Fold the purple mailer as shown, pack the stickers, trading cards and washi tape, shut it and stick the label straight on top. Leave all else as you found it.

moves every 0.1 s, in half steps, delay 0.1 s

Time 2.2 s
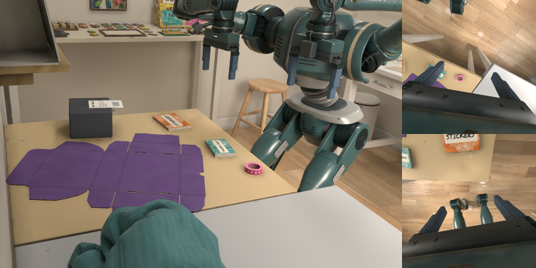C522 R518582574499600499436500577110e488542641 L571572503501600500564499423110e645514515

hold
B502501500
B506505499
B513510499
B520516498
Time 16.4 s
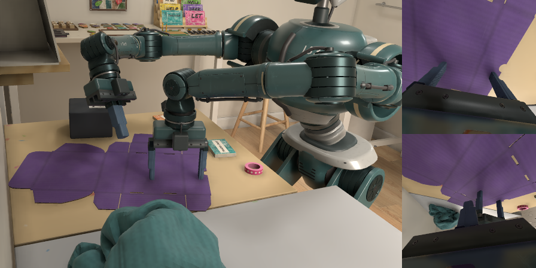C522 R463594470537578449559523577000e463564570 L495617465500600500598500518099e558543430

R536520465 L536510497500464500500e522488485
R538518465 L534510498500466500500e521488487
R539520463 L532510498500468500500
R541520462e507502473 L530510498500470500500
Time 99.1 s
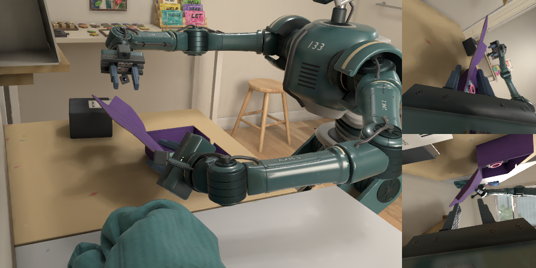C522 R459576508527533410595507531040e498566609 L482593448442517579545426549036e585575427

L499494520510514513477
L505492507508510513500
L505492505508508511486
L504494501505508509500
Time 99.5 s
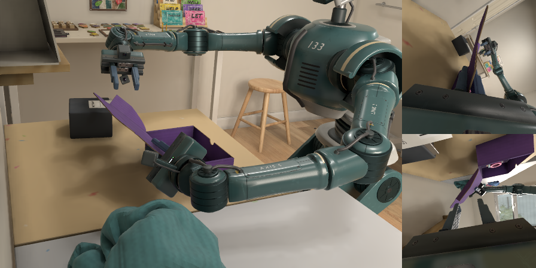C522 R459576507527533410595507531040e498566609 L481592454449504586557427538004e579579430

L504496501502508512500
L507496505492504519500
L513492506486502528500
L515490506482500533500
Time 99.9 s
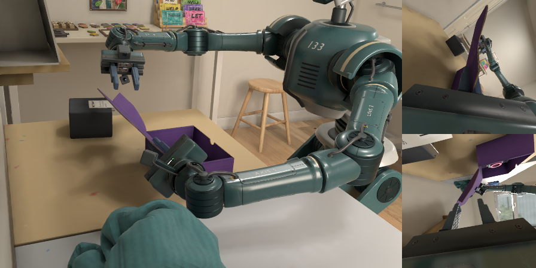C522 R459576508527533410595507531040e498566609 L482591455452500588567435536002e579580431

L517492508482500535500
L517492508482500535500
L517494508482500535500
L517496508482500535500e521496491
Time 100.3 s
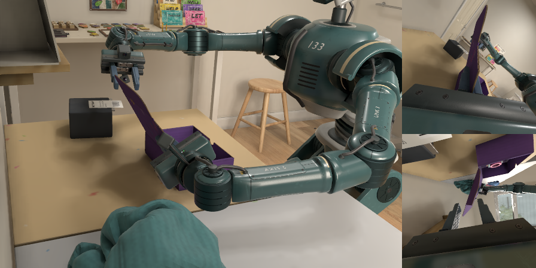C522 R459576508527533410595507531040e498566609 L485588457452500588580459543002e584581429

L517498510482500535500
L517498510482500533500
L517500510482500533500
L519502510480500535500
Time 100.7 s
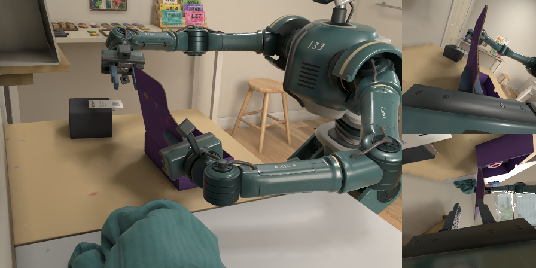C522 R459576508527533410595507531040e498566609 L489587459452500588587486547002e589580427

L517504508482500533500
L511504505488500520500
hold
hold
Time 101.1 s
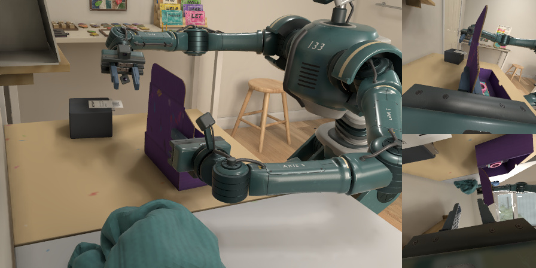C522 R459576508527533410595507531040e498566609 L492587461452500588588506548002e592581427

hold
hold
R510506466500498502500
R520512439
R536514453500494500500
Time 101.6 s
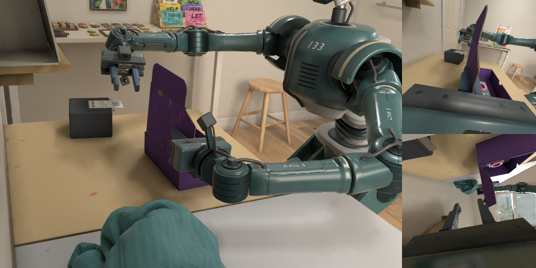C522 R461577501528533410594507532040e498566604 L492587461452500588588507547002e592581427

R543510490500492500500
R547506502500488500500
R547506492502484500500
R543506476502480500500
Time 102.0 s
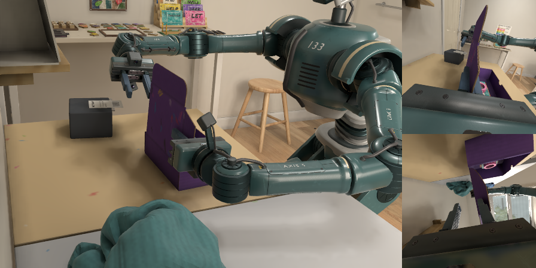C522 R469578500534533412592507538040e498568606 L492587461453500588588507547002e592581427

R540508465502482500495
R533506457500488500500
R523502457500496500482
R513498462
